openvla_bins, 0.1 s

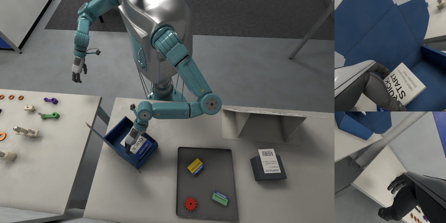R -513 -210 1061, -20 40 89, -32 83 -45, 52, tips 15 13 124, 22 80 125, 4 80 126. L -160 158 890, 3 46 89, 57 -74 36, 90, tips 15 5 124, 21 -99 126, 5 -100 125. Base. Camera 1791, -5 -44 -90

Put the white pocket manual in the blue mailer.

128 128 128 128 128 128 139 128 128 128 128 128 128 128 128 128 126 128 129 127 130 129 199 128 128 128 128 128 128 128 128 128 128 128 128
